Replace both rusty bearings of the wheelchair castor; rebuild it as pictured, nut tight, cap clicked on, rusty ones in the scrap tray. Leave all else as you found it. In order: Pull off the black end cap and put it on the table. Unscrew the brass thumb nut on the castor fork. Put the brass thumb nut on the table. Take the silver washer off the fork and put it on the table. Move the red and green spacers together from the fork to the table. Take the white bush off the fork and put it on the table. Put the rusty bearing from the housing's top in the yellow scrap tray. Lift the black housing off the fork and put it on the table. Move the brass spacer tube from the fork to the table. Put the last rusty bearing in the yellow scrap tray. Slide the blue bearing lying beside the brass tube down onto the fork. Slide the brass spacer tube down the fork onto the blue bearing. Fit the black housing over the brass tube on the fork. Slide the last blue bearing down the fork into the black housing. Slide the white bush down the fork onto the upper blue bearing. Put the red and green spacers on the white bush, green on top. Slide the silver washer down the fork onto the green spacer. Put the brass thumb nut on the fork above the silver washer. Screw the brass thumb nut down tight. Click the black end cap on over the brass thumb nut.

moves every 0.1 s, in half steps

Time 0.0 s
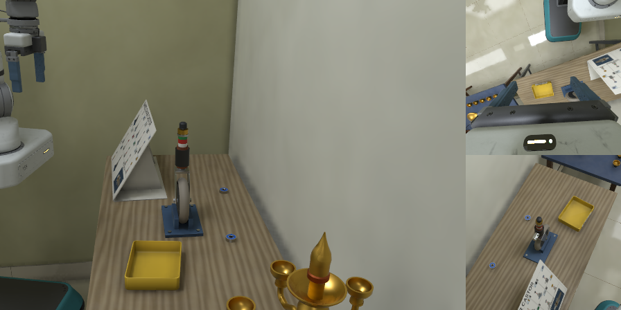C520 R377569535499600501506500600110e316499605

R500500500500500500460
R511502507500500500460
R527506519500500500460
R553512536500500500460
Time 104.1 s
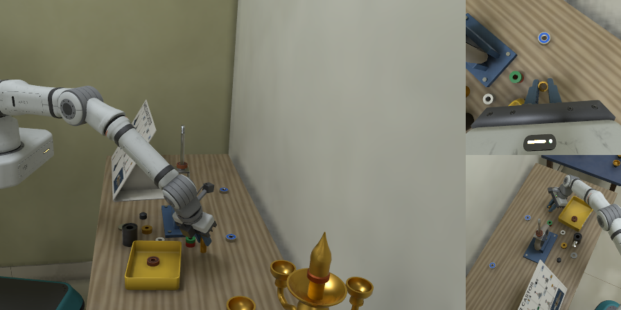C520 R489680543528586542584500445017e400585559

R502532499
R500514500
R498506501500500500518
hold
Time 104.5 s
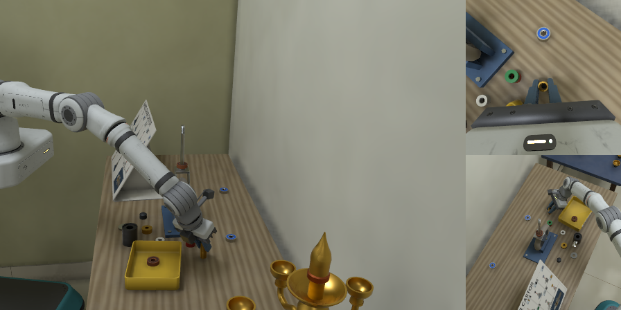C520 R489683543527586542583500445017e401590558

R500500500
hold
hold
hold
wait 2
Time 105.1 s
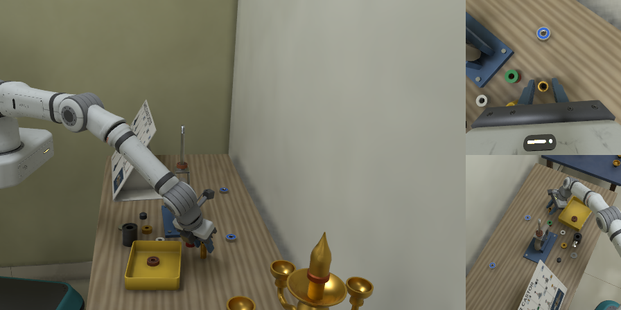C520 R489683543527586542583500445035e401590558

R500476500
R499452503500500500506
R494428513499494498500
R488422527500486500500
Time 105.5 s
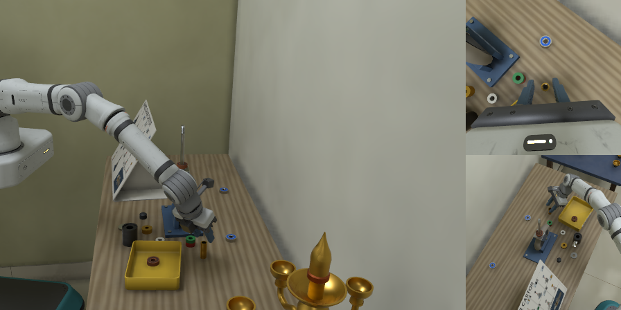C520 R489673545527586543585500447041e400583559

R484426541500476500500
R479438553500466500500
R474442565500460500500
R472438572501458502500
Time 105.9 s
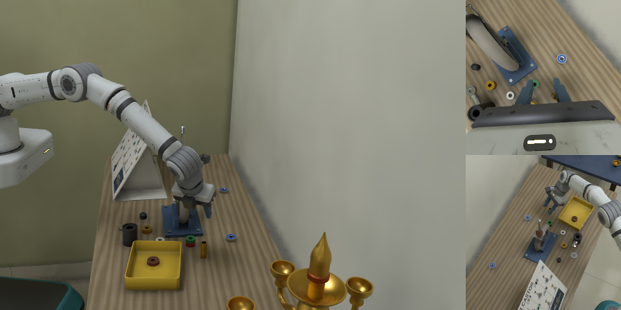C520 R484660556516586548595499469041e399570564

R474440569501458502500
R475448560500460500500
R475454554500460500500
R475452554500460500500
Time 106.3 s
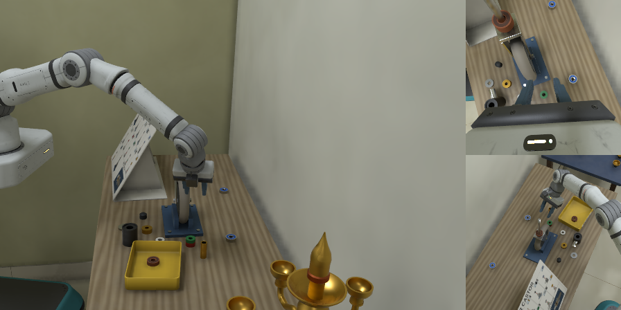C520 R479649568502587550600499497041e399561571

R478452555501460502500
R478452555501460502500
R476452556500460500500
R475454554500460500500
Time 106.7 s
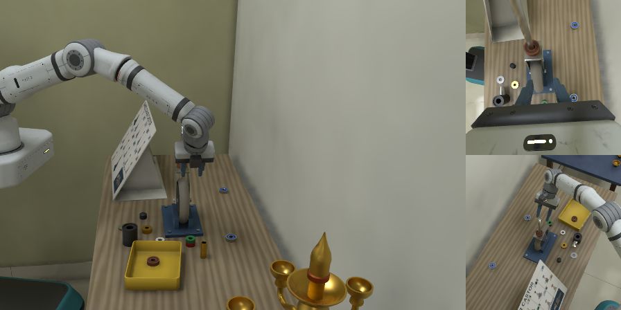C520 R474640580488587549597499525041e399556577

R476464550500460500500
R476478550501464502500
R473500559501476502500
R470518570
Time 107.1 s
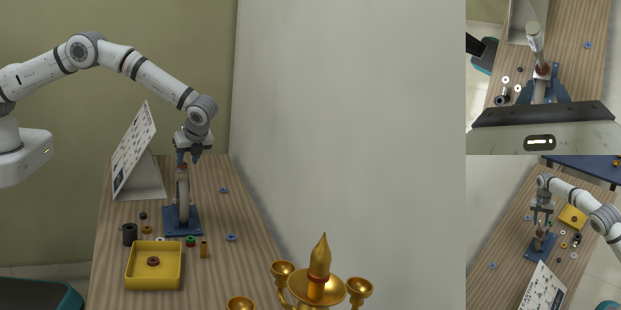C520 R469637591477586545589500545041e399551584

R473528559
R481526540
R489518518
R496508508
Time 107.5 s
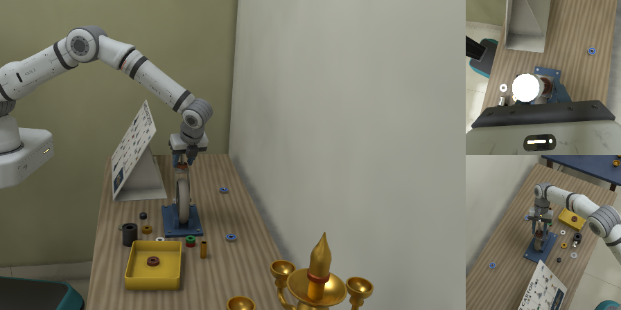C520 R466641598477586545589500545041e398548589

hold
R500500500
R500500500500500500460
hold
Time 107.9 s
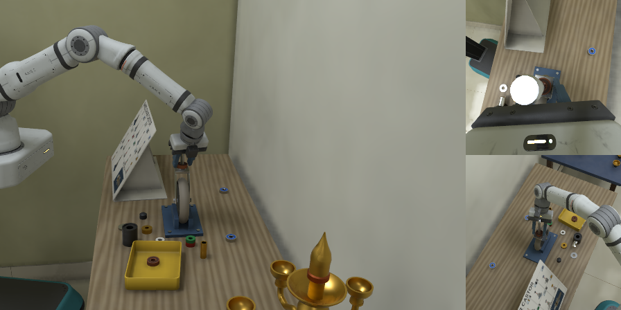C520 R466642598477586545589500545040e398548589

hold
hold
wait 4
R503488501
R501478502
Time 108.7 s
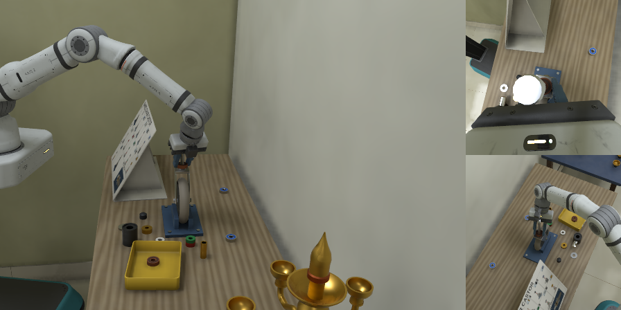C520 R465642598477586545589501545033e398548589

R501464502
R500448500
R500442500
R500442500
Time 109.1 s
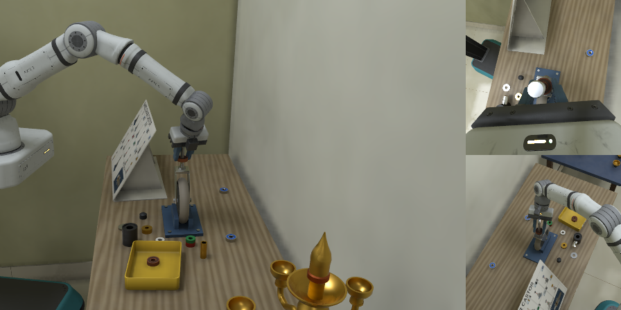C520 R465635598477587544589501545033e396545590

R501432497
R501432497
R501436497
R501442497
